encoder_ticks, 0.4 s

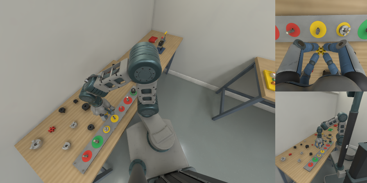R joints -16 -61 0 132 1 48 -14, 281 314 78, 1 0 -100, -3 100 0, 25, tips 0 -23 156, 22 0 156, 0 21 157, -22 0 156. Torso joints 578. Base. Head -12 56. Camera 9 148 688, 54 -12 -83, -21 -98 0
1861,1353,2042,3549,2054,2598,1885,25,0,-23,156,22,0,156,0,21,157,-22,0,156,578,0,0,2048,1908,2686

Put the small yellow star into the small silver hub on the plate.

1758,1283,2014,3589,2053,2592,2048,10,0,-18,154,13,0,152,0,13,153,-13,0,152,578,0,0,2048,1910,2684
